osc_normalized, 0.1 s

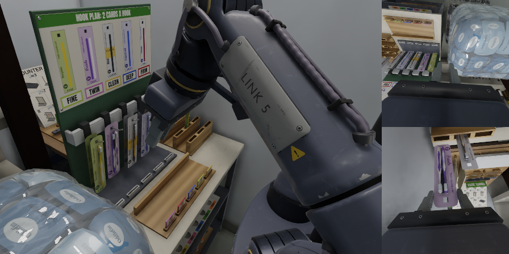R 764 -456 311, 64 -1 -77, -1 100 -1, 57. L 328 249 485, 40 0 -92, 0 100 0, 17. Base. Camera 124 518 721, 39 -75 -54, -86 -50 8

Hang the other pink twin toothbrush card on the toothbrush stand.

[0.000, 0.000, 0.000, 0.000, 0.000, 0.000, 0.08, 0.000, 0.000, 0.000, 0.000, 0.000, 0.000, 0.69, 0.000, 0.000, 0.000]
